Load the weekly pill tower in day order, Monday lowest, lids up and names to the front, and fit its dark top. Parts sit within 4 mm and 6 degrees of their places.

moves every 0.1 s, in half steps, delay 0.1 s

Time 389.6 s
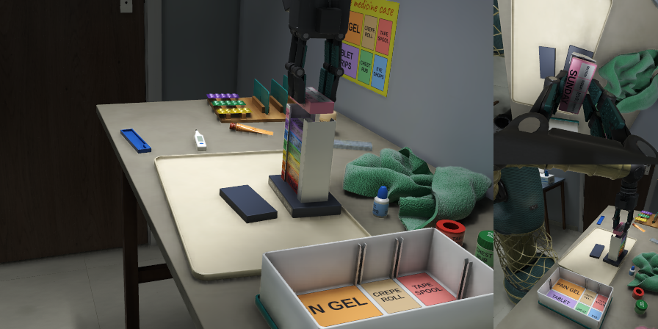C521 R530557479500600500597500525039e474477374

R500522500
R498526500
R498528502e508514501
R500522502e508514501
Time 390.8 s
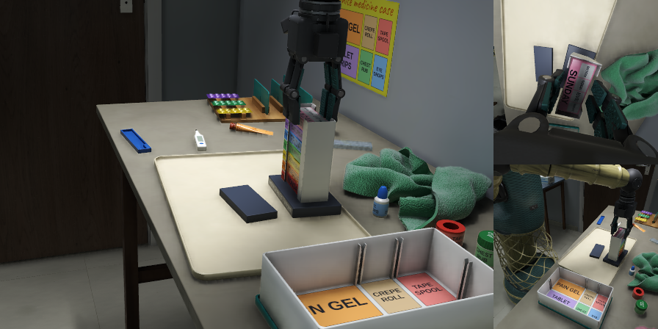C521 R530562479500600500597500526051e475480374

R475464487500494500500
R454472481500492500500e485480466
R440484478500490500500e482480458
R432496475500490500519e482482458
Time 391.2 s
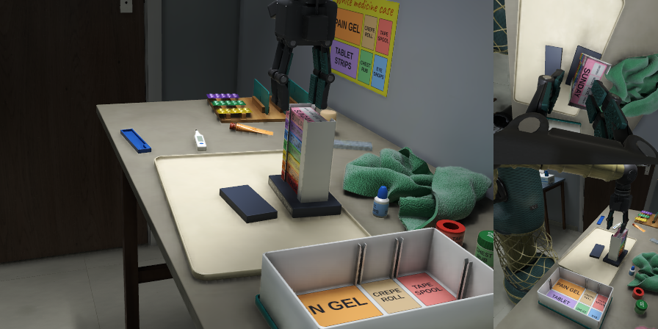C521 R521558475501600500595499531051e472475367

R434512477500492500500e486488462
R440528478500492502500e491498467
R456550481498492502500e502512478
R469568487500492502500
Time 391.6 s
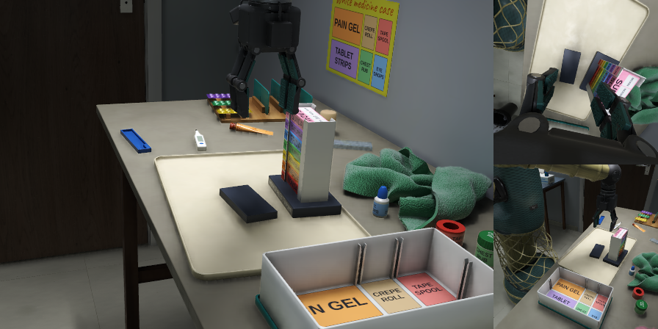C521 R509563471501600500593499537070e470474360

R481580490500492502500
R489584493e520532502
R494584497500496500500e521536506
R500582498e521538508
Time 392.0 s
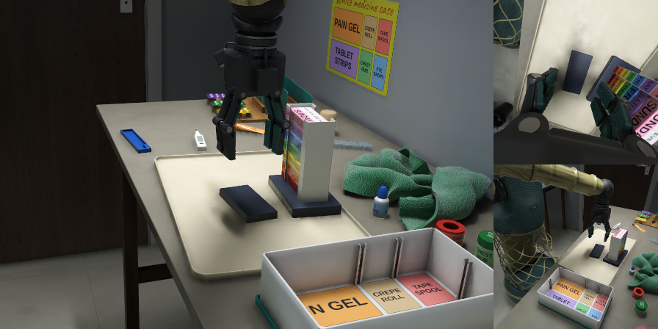C521 R506581469500600499591500541070e474481360

R502570500e519534510
R504554500e515526510
R502530500
R500510500
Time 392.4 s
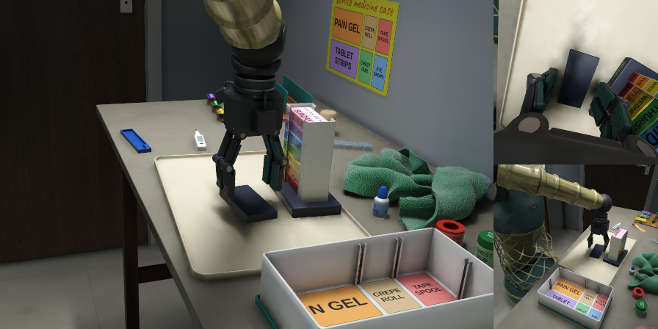C521 R507593469500600500591500541070e477487362

hold
hold
R498508504
R495518508
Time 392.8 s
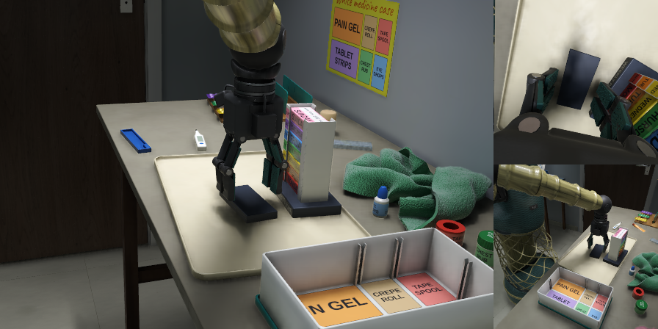C521 R506595469500600500591500541070e477487362

R497522506
R500518502
R500514500
R498510500
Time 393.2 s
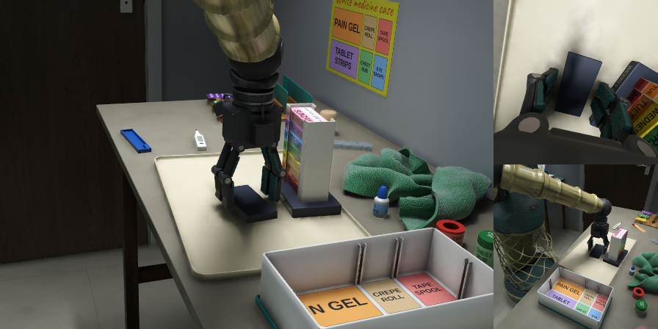C521 R506598470500600500591500541070e478488364

hold
R500500500
R500500500500500500478
R500500500
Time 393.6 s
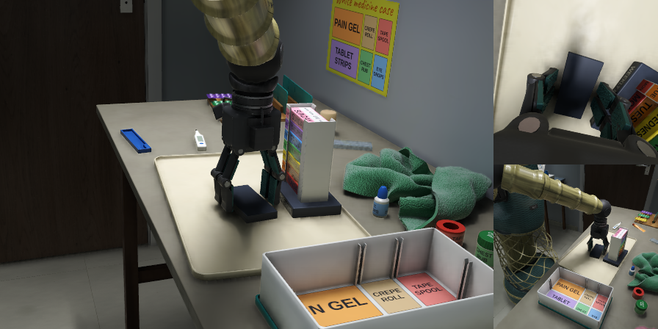C521 R506599470500600500591500541068e478489364

hold
hold
R500496500
R500476502e496494496
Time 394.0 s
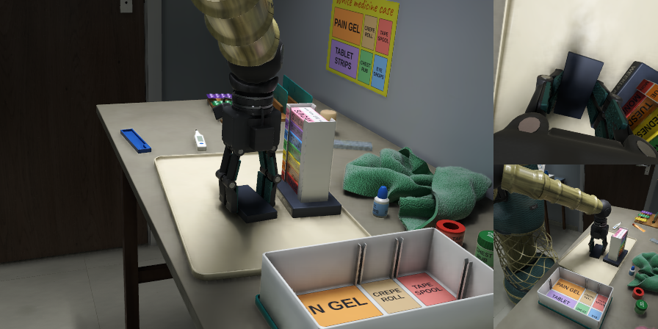C521 R506598469500600500591500541053e478488364

R500452504500502500492e491482493
R502432504500504500500e485470492
R503420506500506500500e481464494
R507412509500508500500e480464496
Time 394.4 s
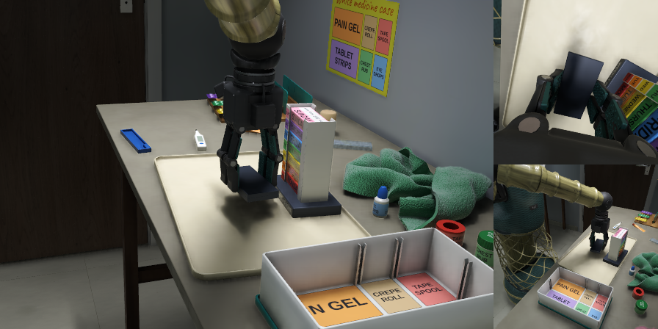C521 R507585470500600500592500539053e475483362

R509410509500508500500e480464498
R515410512500508500500e481464504
R521416514500508500500e485470511
R530424519500508500500e490478519
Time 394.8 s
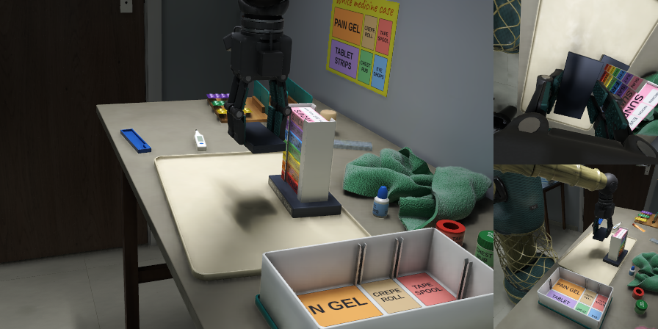C521 R510566473500600500594500533053e471475362

R540438522498510500500e497486528
R552458525498510500500
R559478528500508500500
R557494528
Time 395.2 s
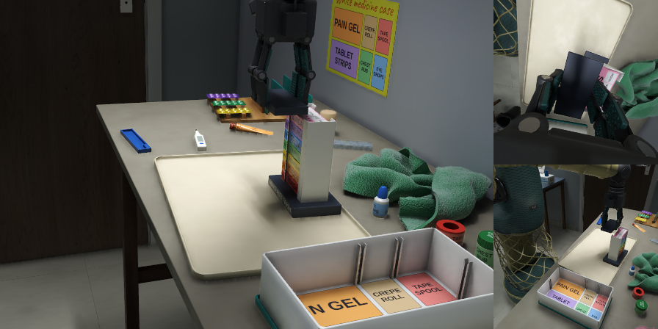C521 R520557478499600499596501527053e472474370

R552502523500504498500
R529504515
R510502505
Re503506494
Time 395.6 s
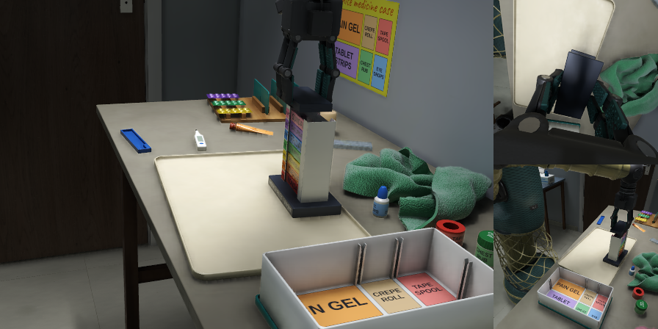C521 R527557482500600499597500525053e474476375

hold
hold
hold
hold
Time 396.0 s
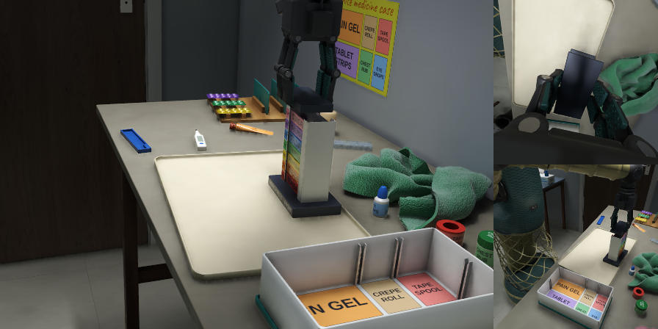C521 R527557481500600499597500525053e474477375

R498498502
R498498502
hold
hold
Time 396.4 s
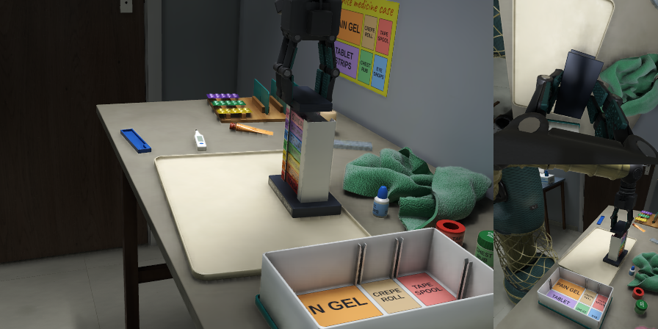C521 R527557482500600499597500525053e474477375

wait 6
R500500500
hold
hold
hold
R507504495
R515510489
R515512489
